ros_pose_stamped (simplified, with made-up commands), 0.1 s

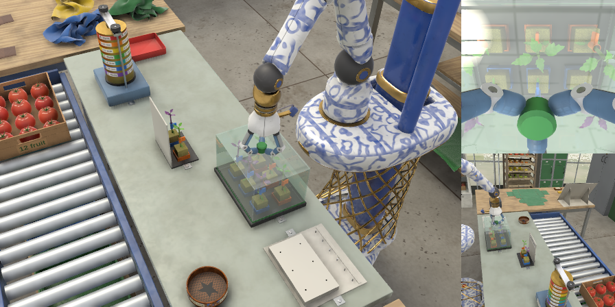R 397 66 158, 2 -1 -100, 50 86 0, 23, tips 0 -20 132, 17 9 132, -17 9 132. Base. Camera 910 906 1105, -32 -64 -70, -90 44 0
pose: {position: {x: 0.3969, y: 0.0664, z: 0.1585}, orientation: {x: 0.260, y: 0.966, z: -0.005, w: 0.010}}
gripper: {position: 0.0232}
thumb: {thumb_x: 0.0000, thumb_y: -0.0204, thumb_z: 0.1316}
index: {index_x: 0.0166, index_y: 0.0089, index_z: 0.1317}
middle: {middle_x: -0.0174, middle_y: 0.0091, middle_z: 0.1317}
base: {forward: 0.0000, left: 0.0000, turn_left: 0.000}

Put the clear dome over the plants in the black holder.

pose: {position: {x: 0.3967, y: 0.0659, z: 0.1614}, orientation: {x: 0.260, y: 0.965, z: -0.005, w: 0.010}}
gripper: {position: 0.0207}
thumb: {thumb_x: 0.0000, thumb_y: -0.0204, thumb_z: 0.1312}
index: {index_x: 0.0162, index_y: 0.0085, index_z: 0.1308}
middle: {middle_x: -0.0169, middle_y: 0.0086, middle_z: 0.1313}
base: {forward: 0.0001, left: -0.0001, turn_left: 0.000}
